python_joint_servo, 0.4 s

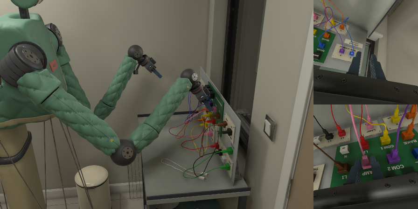R joints 41 9 -36 93 13 -94 36, 910 -18 259, 53 0 -85, 0 100 0, 23. L joints 15 -5 7 134 -10 -105 -2, 681 302 336, 65 14 -74, -21 98 0, 24. Torso joints 914. Base. Camera 501 -1434 983, 8 90 -44, 99 -10 -2
right.servo_j([0.719, 0.163, -0.632, 1.625, 0.222, -1.645, 0.635])
right.gripper.move(0.023)
left.servo_j([0.264, -0.087, 0.116, 2.336, -0.173, -1.839, -0.029])
left.gripper.move(0.024)
torso.move(0.914)
base.move(0.000, 0.000, 0.000)

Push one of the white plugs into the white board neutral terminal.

right.servo_j([0.696, 0.174, -0.631, 1.696, 0.214, -1.693, 0.654])
left.servo_j([0.264, -0.087, 0.116, 2.337, -0.173, -1.840, -0.030])
